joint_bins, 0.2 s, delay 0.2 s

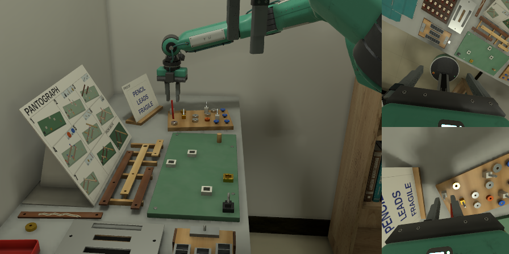R joints 22 73 -32 70 -103 77 -77, 486 -717 863, -1 -1 -100, -92 40 0, 27. L joints 91 26 -65 108 100 -114 85, 493 73 1237, 0 0 -100, 0 -100 0, 110. Torso joints 718. Base. Camera 723 699 1361, -20 -90 -40, -98 21 0

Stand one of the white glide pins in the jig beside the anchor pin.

128 128 128 127 128 128 127 62 128 128 128 128 128 128 128 255 128 128 128 128
